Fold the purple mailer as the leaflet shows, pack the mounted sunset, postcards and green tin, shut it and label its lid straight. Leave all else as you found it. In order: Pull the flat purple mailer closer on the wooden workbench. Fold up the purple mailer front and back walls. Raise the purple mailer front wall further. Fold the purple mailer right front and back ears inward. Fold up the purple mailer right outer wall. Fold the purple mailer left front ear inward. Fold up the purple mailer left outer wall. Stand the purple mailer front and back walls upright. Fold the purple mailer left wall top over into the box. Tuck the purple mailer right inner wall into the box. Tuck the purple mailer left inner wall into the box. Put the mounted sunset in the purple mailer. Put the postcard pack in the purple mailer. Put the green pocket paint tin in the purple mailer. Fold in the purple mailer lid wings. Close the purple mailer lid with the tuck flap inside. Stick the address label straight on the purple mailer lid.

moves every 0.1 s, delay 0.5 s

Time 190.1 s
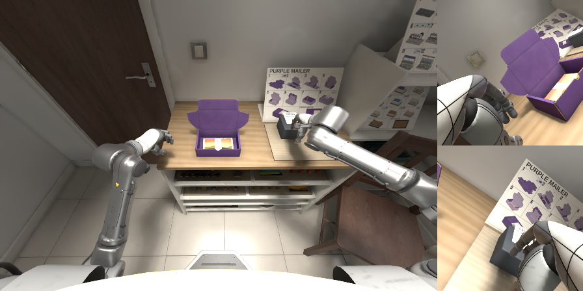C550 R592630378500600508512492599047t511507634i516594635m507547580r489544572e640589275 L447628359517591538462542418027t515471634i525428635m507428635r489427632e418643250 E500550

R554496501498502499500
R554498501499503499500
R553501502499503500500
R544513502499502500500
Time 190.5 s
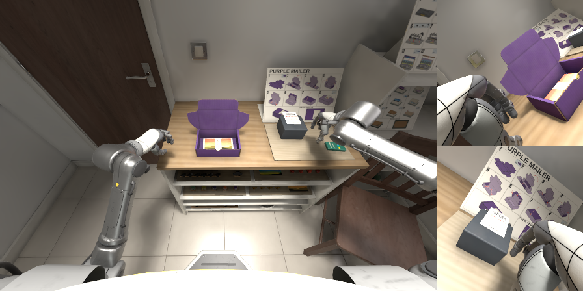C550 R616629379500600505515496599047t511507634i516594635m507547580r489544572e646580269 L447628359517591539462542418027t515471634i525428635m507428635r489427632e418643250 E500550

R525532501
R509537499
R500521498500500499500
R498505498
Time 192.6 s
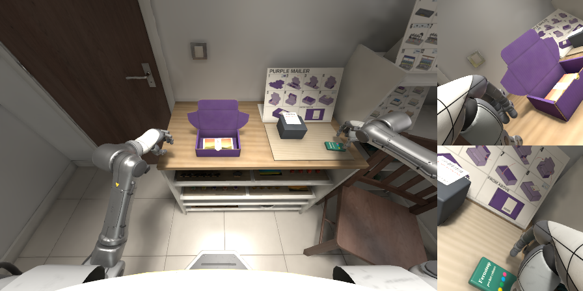C550 R654648382499600500520500598047t511507634i516594635m507547580r489544572e645582270 L446628360517591539462542418027t515471634i525428635m507428635r489427632e418643250 E500550

R499501499
hold
Ri500498500
Rt500503500i500495500
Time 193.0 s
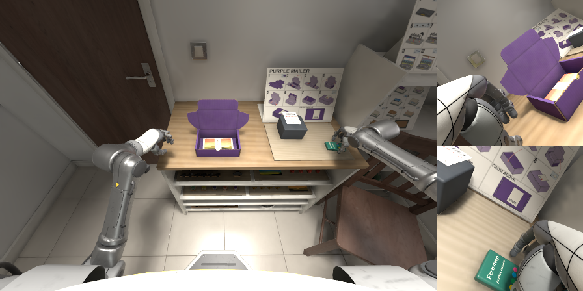C550 R654655382499600500521500598047t511507634i516594635m507547580r489544572e643586270 L446628359517591539462542418027t515471634i525428635m507428635r489427632e418643249 E500550

Rt501506500i500491500
Rt501509500i500489500
Rt501509500i500488500
Rt501509500i500488500
Rt501508500i500495500
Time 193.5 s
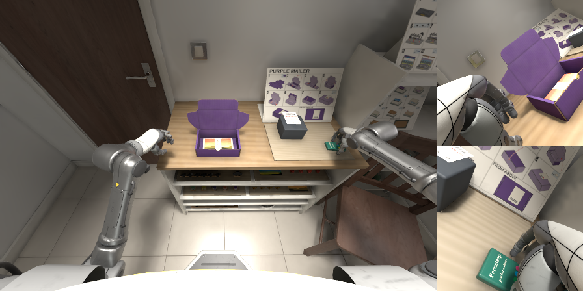C550 R654656382500600500521500598047t511507634i516594635m507547580r489544572e643587271 L446628359517591538462542418027t515471634i525428635m507428635r489427632e418643250 E500550

Rt499502499i501493499
Rt501520496i504476494m500500498r500500497
Rt503536490i506460486m500500496
Rt504543486i506456482r500500497
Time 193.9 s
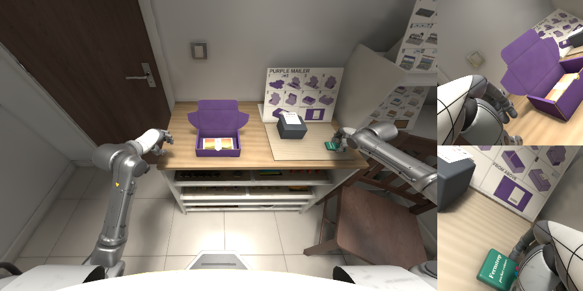C550 R654656382500600500521500598033t513516634i516583635m507547580r489544572e643587271 L446628359517591539462542418027t515471634i525428635m507428635r489427632e418643250 E500550

Rt505545484i506455481m500500497r500500497
Rt505546484i505455481m500500497r500500497
Rt505545484m500500497r500500497
Rt505545484m500500497r500501497
R500497499t505544484m500500497r500501497e501496503
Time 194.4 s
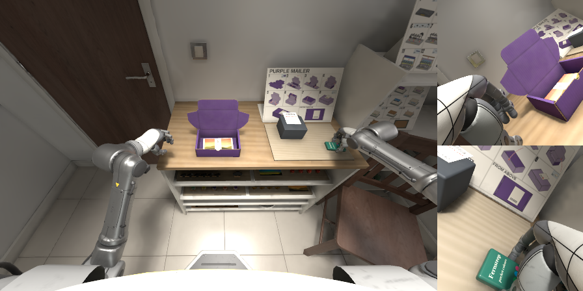C550 R654656382500600500521500598029t513518634i517580635m507547578r489544569e643587270 L446628359517591538462542418027t515471634i525428635m507428635r489427632e418643250 E500550

R500479500t505544484m500500497r500501497
R499457500t505544484i507453480m500500497r500501497
R495445499t505544484m500501498
R490446498t505543484m500501498r500501498
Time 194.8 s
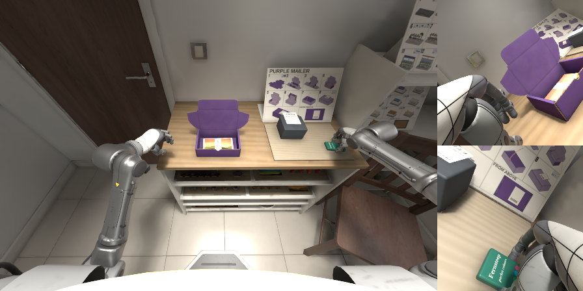C550 R654656382500600500521500598028t513519634i517580635m507547574r489544566e643587271 L447628360517591539462542418027t515471634i525428635m507428635r489427632e418643250 E500550

R475461497501499500500t505543484m500501499r500501499
R458480497502498500500t505543485m500501499
R448493496502498500500t504543485
R445497496501498500500t504543485
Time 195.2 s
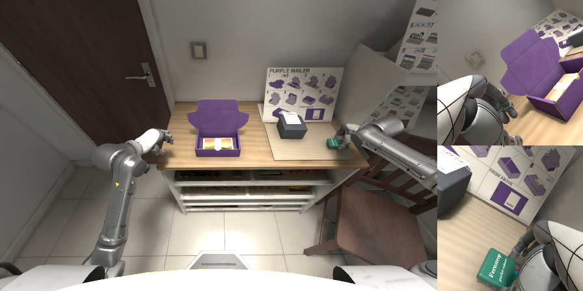C550 R654647382500600500521500598028t514520634i516581635m507547570r489545562e645581269 L446628359517591538462542418027t515471634i525428635m507428635r489427632e418643249 E500550

R445498496501497500500t504543484
R446499496502497500500t504543484e493513508
R446500495502497500500t504543484
R446499495502498501500t504543484
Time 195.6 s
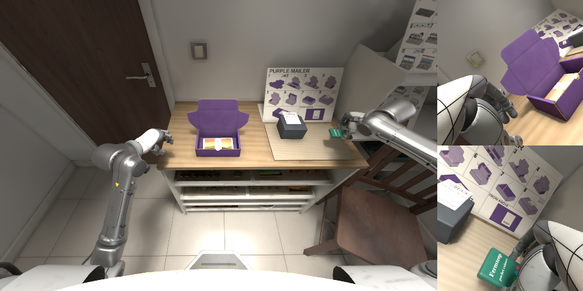C550 R643631381500600502520498598028t514520634i515581635m507548568r489546560e648575267 L446628360517591539462542418027t515471634i525428635m507428635r489427632e418643250 E500550

R445499496502498501500t504543484
R445498496502497500500t504543484
R446499496502497500500t504543484
R446499496502498500500t504543484
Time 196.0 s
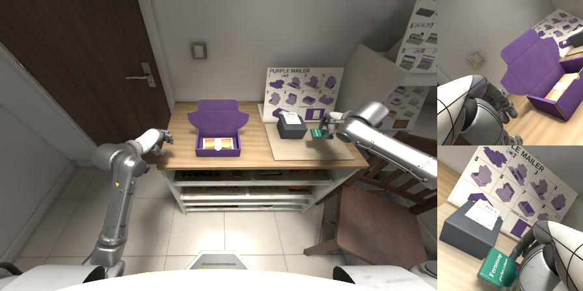C550 R620631380501600505516495599029t514520634i515581635m507549568r489547560e646580269 L446628359517591538462542418027t515471634i525428635m507428635r489427632e418643250 E500550

R446499495502498500500t504543484e478518521
R446499495501497500500t504543484
R446499496501497500500t503543484
R446500496502498500500t503543485
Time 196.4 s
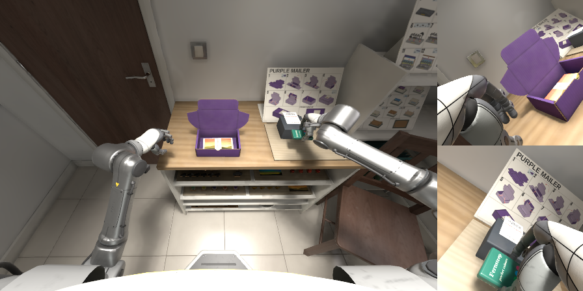C550 R596631379500600508513492599029t514520634i515581635m507549568r489547560e640589274 L447628359517591538462542418027t515471634i525428635m507428635r489427632e418643250 E500550

R446500496502498500500t503543485
R446500497502498500500t503543484e467514523
R447502498503499500500t503543484e464513522
R447503500503499500500t503543484e461514521
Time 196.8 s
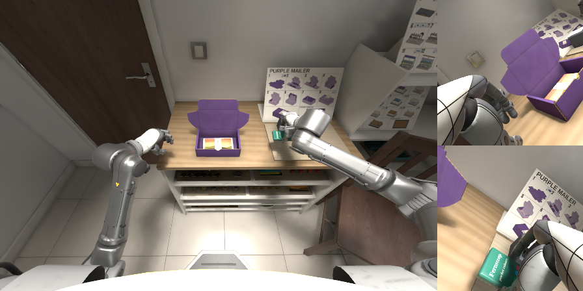C550 R573631378500599511510489599029t514520634i515581635m507549568r489547560e631597283 L447628359517591538462542418027t515471634i525428635m507428635r489427632e418643250 E500550

R447503501503499501500t503543485e459513520
R447504502503500500500t503543485e457511519
R447504503503500500500t503543484e456509518
R448505505503500500500t503543484e455507517
